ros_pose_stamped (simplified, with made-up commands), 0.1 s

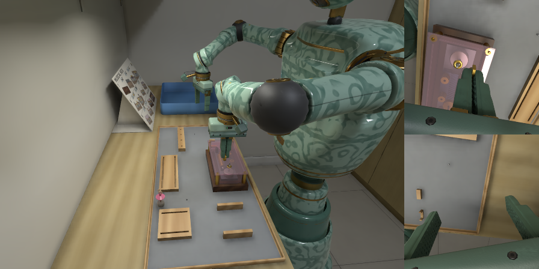R 398 -334 139, 0 0 -100, 34 -94 0, 88. L 369 75 136, 0 1 -100, 100 0 0, 3. Base. Camera 528 703 570, -11 -86 -49, -99 11 3
right_pose: {position: {x: 0.3984, y: -0.3340, z: 0.1392}, orientation: {x: -0.985, y: -0.175, z: -0.001, w: 0.000}}
right_gripper: {position: 0.0878}
left_pose: {position: {x: 0.3694, y: 0.0748, z: 0.1363}, orientation: {x: -0.709, y: -0.705, z: -0.004, w: 0.002}}
left_gripper: {position: 0.0028}
base: {forward: 0.0000, left: 0.0000, turn_left: 0.000}

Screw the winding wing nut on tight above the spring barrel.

right_pose: {position: {x: 0.3985, y: -0.3339, z: 0.1392}, orientation: {x: -0.985, y: -0.175, z: -0.001, w: 0.000}}
left_pose: {position: {x: 0.3518, y: 0.0661, z: 0.1279}, orientation: {x: -0.712, y: -0.702, z: 0.001, w: 0.004}}
left_gripper: {position: 0.0000}
base: {forward: -0.0001, left: 0.0000, turn_left: 0.000}
